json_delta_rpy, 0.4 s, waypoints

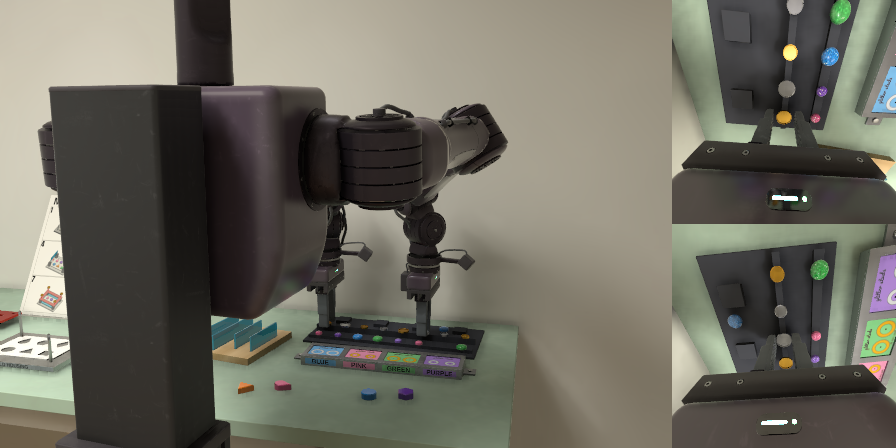R 607 -153 32, 0 0 -100, -100 -4 0, 22. L 599 54 32, 1 -1 -100, -100 -4 -1, 29. Base. Camera -732 -475 497, 92 35 -18, 35 -94 -1

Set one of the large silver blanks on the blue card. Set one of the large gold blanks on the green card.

{"right": {"position": {"x": 0.0, "y": 0.0, "z": 4.0}, "grip": 0.17}, "left": {"position": {"x": 0.0, "y": 0.0, "z": 2.0}, "grip": 0.17}}
